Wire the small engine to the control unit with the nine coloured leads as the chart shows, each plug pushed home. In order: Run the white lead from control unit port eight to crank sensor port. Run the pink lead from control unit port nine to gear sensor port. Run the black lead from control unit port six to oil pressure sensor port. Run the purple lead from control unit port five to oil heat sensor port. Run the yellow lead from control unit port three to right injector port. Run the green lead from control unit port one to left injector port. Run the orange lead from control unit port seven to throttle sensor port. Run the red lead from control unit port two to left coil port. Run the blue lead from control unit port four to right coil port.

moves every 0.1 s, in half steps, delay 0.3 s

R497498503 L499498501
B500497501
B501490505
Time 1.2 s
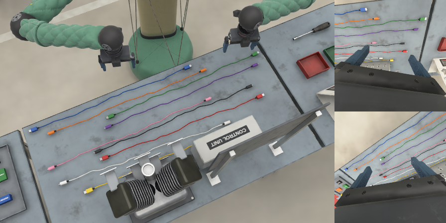C570 R451799409500600500599500511110e347794459 L578803434500600500599500511110e668788512

L497496503 B501480511
R494498500 B502470517
B503462521
B504454525
B504446529
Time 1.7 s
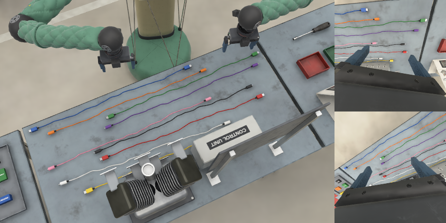C570 R450798407499600500599501514110e343794454 L576803435500600500599500514110e663788515

B504441532
B505436535
B505436535
B506435535
B505438533
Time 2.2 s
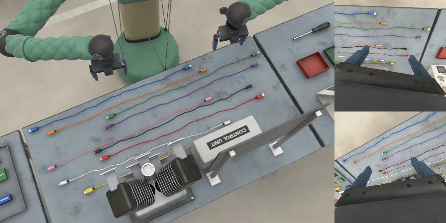C570 R441798396500600500597500526110e332794433 L563803439500600500597500526110e643788528

B505440532
B504447529
B504452526
B503461521
L502498504 B502470516
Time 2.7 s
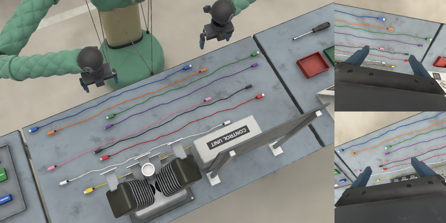C570 R434799386500600500593500536110e321794409 L550803441500600500593500536110e619788540

B501479512
R503496506 B500490506
hold
hold
hold
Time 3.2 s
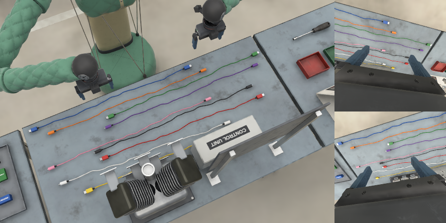C570 R431799381500600500591500541110e317794397 L544803442500600500591500541110e608788545

hold
hold
hold
hold
hold
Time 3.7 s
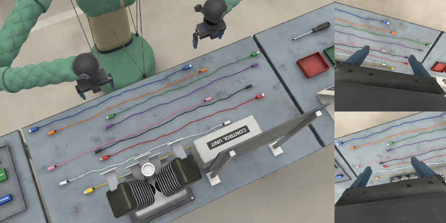C570 R431799381500600500591500541110e317794397 L545803442500600500591500541110e607788544

hold
hold
R494504495497506500460e499498501 L500504494499498499460e497500489
R488512483494514497460e486492503 L502512486496494499460e498494493
R482522472491522497460e475484509 L505520480493492496460e498488496
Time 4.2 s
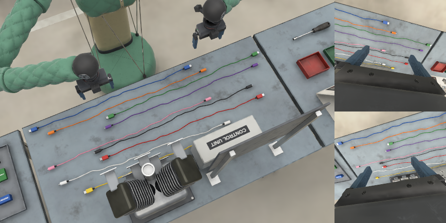C570 R431798381500600500591500541110e317794397 L545803443500600500591500541110e607788544

R480526465490526496460e469476512 L508524474490490496460e497496492
R476536458487530496460e465470517 L509532467488486495467e498506487
R473540453484532496463e465468517 L513536460487484493500e497518483
R468546446484534496500e471488514 L515542454486484492500e494522478
R465550440486536498500e481510509 L518546451486482492500
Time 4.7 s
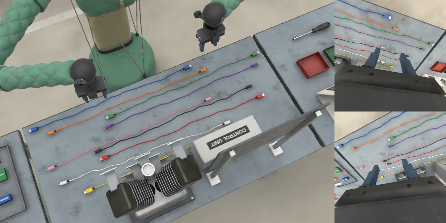C570 R428805373501600492597501522044e309788401 L547809436503600494588500548041e608787545

R462556435484538499500 L519550447485480489500
R461556433483538501500 L521554446484478488500
R458560431482538502500 L521558443483478486500
R458560431485536502500 L524556443483478486500
R455562428485536505500 L525558441484476485500
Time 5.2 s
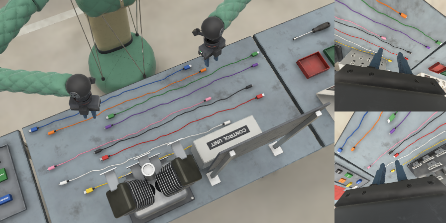C570 R419819357497598479599500490027e301789405 L552822423513598483578500562041e607792540

R454566427485538505500 L528560438484474485500e483524448
R454566424483538506500 L528562438485476484500
R452566425485538508500e521524489 L528560438485476484500
R454562429488536508500e526516486 L526558442488476483500
R454562429486538509500e531520485 L529558442488476483500
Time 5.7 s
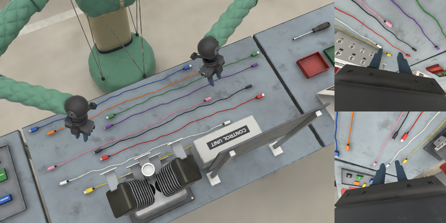C570 R408837337485594469590500457027e300795405 L559838407530592476563500577041e604798531

R455560434486538509500 L528558444488476483500
R458558436488538510500 L526554445488478483500
R455556439489538512500 L527552448491478483500
R461550445490536510500 L527548454494480486500
R464546450490536510500 L524544457494480489500e465524440
